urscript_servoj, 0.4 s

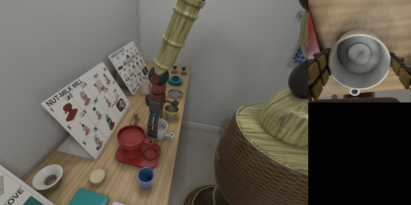R joints 12 21 36 104 0 19 -3, 485 -99 39, -1 0 -100, -15 -99 0, 102. Torso joints 272. Base. Camera 412 451 574, 13 -81 -57, -98 -18 3
servoj([0.2138, 0.3695, 0.6344, 1.8075, -0.0082, 0.3390, -0.0552])
rq_move(57)
set_torso([0.272])
set_base([0.000, 0.000, 0.0000])

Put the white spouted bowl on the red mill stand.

servoj([0.2000, 0.2537, 0.5705, 1.8525, -0.0073, 0.4720, -0.1046])
rq_move(81)
set_base([0.000, 0.000, 0.0001])
